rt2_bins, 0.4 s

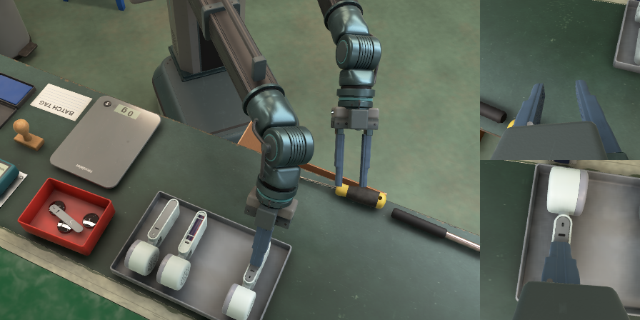R 906 -245 812, 34 -31 -89, -67 -74 0, 0. L 842 -31 869, 71 -29 -65, -38 -92 -1, 35. Camera 1214 -408 1644, -52 21 -83, 35 94 2

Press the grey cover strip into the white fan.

0 128 128 135 115 114 128 128 129 128 127 128 128 128 145
